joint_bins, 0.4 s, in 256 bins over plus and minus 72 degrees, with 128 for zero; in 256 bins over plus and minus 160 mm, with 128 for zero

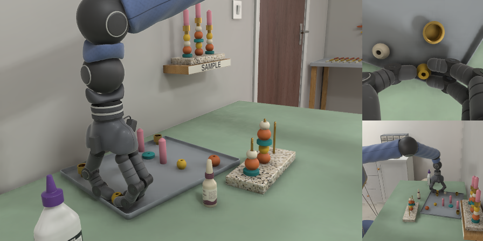R joints 104 21 -119 90 -67 13 -18, 832 -85 11, -1 0 -100, -100 8 1, 15, tips 0 -20 158, 15 16 160, -15 17 160. Torso joints 473. Base. Camera 461 391 343, 40 -87 -27, -91 -41 -4

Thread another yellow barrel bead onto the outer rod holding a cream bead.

132 130 130 131 125 130 127 18 128 129 128 128 128 128 128 128 128 128 128 128 128
